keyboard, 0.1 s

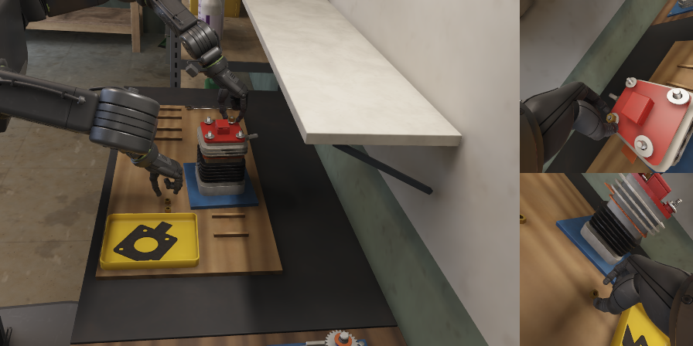R -157 703 981, 0 100 0, 94 0 34, 16, tips 13 19 104, 13 60 105, 5 37 63, -8 34 56, -18 33 50. L -16 556 1118, -1 100 0, -98 -1 18, 11, tips 13 -23 104, 13 -56 106, 6 -37 62, -8 -33 56, -18 -33 50. Base. Camera 751, 5 54 84, 100 -10 0

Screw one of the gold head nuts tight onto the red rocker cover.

L> q8 x1
